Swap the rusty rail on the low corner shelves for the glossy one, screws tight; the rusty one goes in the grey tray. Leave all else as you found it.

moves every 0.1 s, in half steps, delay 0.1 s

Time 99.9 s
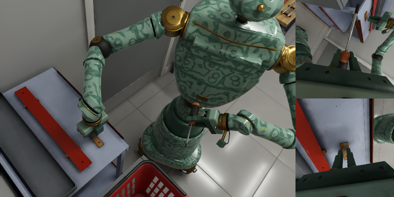C554 R477723358498600496570504572013e477671432 L573703370425561528440421512026e685684351

R514482469450500527500
R508484483446500535500
R499482504447502539500
R489482534448502543500
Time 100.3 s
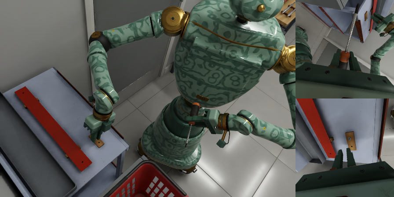C554 R479719352479591465565540564013e475672442 L573703370425561528440421512026e685684351

R481480562453502545500
R474480587460504547500
R467482601468506547500
R462488611476506545500
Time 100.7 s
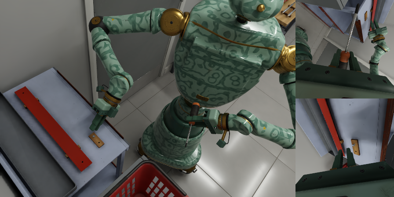C554 R476715363453564439547577543013e473666462 L573703370425561528440421512026e685684351

R457490617481504543500
R455494622487504541500
R451498625493506540500
R449502625497506540500
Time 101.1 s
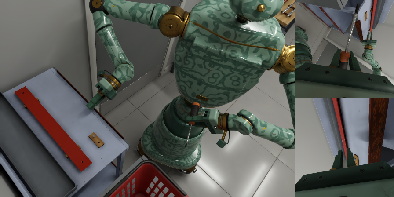C554 R468712387436537433522593530013e472650474 L573703370425561528440421512026e685684351

R445506625501506539500
R442514628506504540500
R438520629510502541500
R440526620512500542500
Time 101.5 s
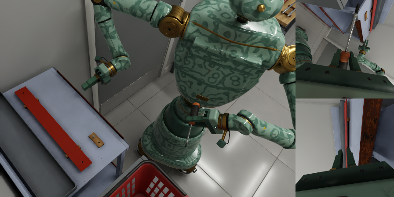C554 R458714412427519434497595530013e473641476 L573703370425561528440421512026e685684351

R439532610516500541500
R437542598523498541500
R437552583527494542500
R435562563529490541500
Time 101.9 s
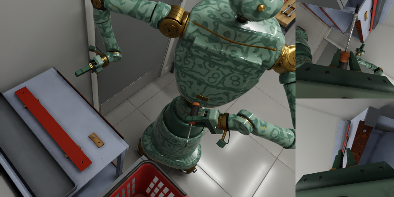C554 R446721435426505433471587540013e473647477 L573703370425561528440421512026e685684351

R441564540530490537500
R455544517522494525500
R471522502512498513500
hold
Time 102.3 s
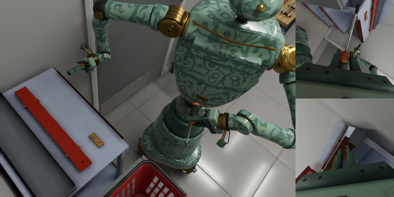C554 R434732444431500428448569550013e475660479 L573703370426561528440421512026e685684351

hold
hold
hold
R491500490
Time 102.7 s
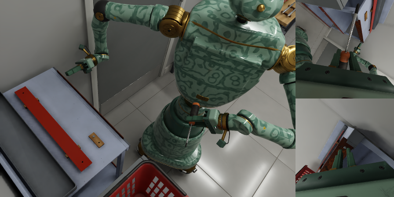C554 R433733443430500428447567552013e476661479 L573703370425561528440421512026e685684351

R482500482
R480500481
R483500484
R485500486
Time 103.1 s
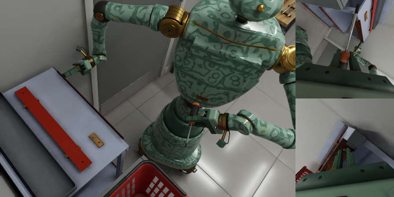C554 R429733440430500428446567552013e475661479 L573703370425561528440421512026e685684351

R488500489
hold
R497498497
hold
R498500499500500500487
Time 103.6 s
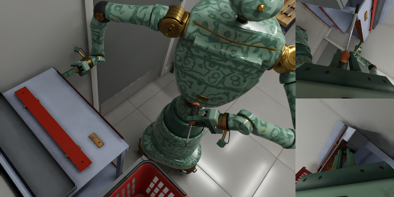C554 R428734438430500428447567552013e475662478 L573703370425561528440421512026e685684351

hold
hold
hold
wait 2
R499500498531500533500
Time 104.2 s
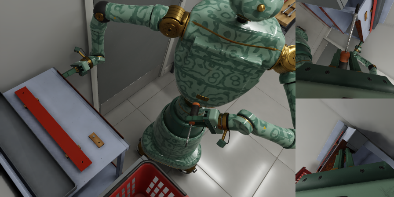C554 R428734438430500428447566552008e475662478 L573703370425561528440421512026e685684351

R501500502563500565500
R501500502578500581500
R501500502580500581500
R501498502580500581500
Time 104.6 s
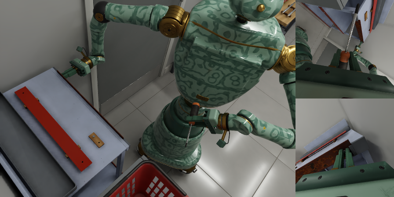C554 R427734439430500428430521568008e475662478 L573703370425561528440421512026e685684351

R501498502580500581500
R501498502580500581500
R501498502578500581500
R501498502578500581500
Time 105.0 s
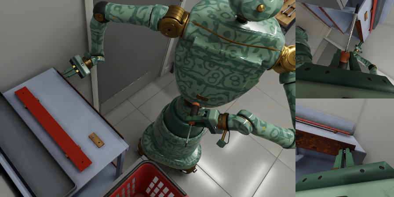C554 R427734439430500428441443557008e475662478 L573703370425561528440421512026e685684351

R501498502578500579500
R500498500580502579500
R500498500580502581500
R502498499580500581500
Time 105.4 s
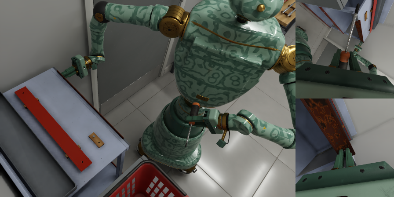C554 R427733439430500428490401510008e475662478 L573703370425561528440421512026e685684351

R502498499580500579500
R502498499580500579500
R502498499580500581500
R502498499580500579500
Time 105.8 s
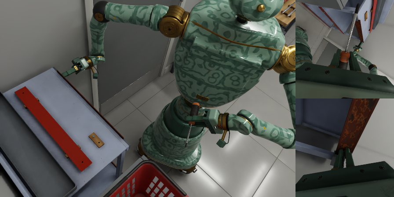C554 R427733439430500429545422456008e475661478 L573703370425561528440421512026e685684351

R502498499580500581500
R502498499580500581500
R502500499574500574500
R505500503548500548500
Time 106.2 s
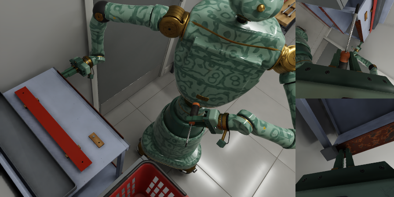C554 R428733439430500428571493430008e475661477 L573703370425561528440421512026e685684351

R506498505
R506498505503500503500
hold
hold
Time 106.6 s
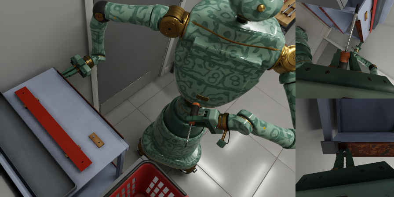C554 R428733439430500428570523432008e475661478 L573703370425561528440421512026e685684351

hold
R503500503
R509500508
R522496517496502495500
R532490518492508486500
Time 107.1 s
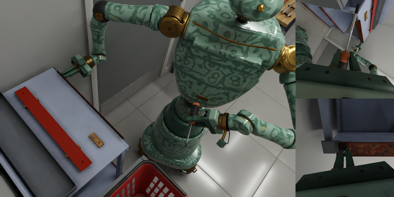C554 R429733440430500428570523432008e475661478 L573703370425561528440421512026e685684351

R542478502478518467500
R546464480466528448500
R546456464454536436500
R541454456447540432500
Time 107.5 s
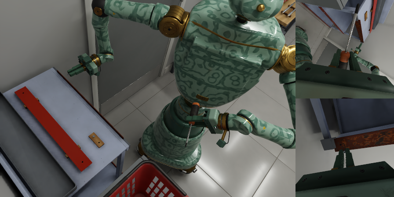C554 R437729441422508437563497422008e474652478 L573703370425561528440421512026e685684351

R534456454443542433500
R530460454442542438500
R526460453439546441500
R521462452437548443500
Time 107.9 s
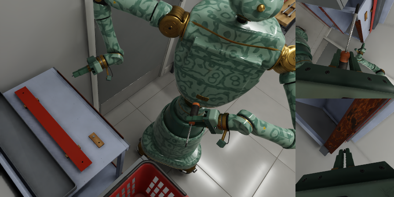C554 R445720431414526456523443421008e474639478 L573703370425561528440421512026e685684351

R518462449434550446500
R516466447435552448500
R511468445435554450500
R510470441435558450500
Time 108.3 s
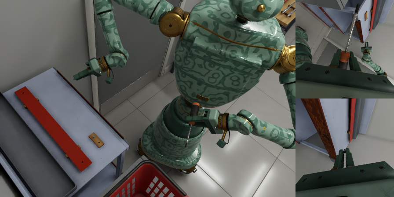C554 R449712421415544471470415458008e475634480 L573703370425561528440421512026e685684351

R510474436433562451500
R509474433431568450500
R509478431434570453500
R511482430438570454500
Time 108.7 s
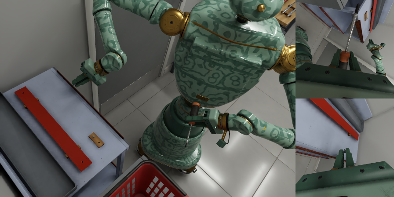C554 R451706407424563482435427521008e474638479 L573703370425561528440421512026e685684351

R513488431443568456500
R515492431448568457500
R518496428452572456500
R524502426455576455500e492548431
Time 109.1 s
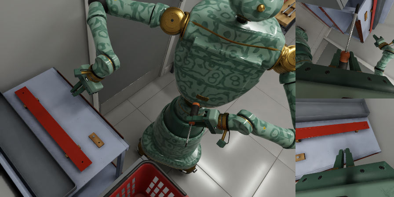C554 R453704393440579487443470577008e472649470 L573703370425561528440421512026e685684351

R532508424460576456500
R539512422466578456500
R551522420474580454500
R561530417480582454500
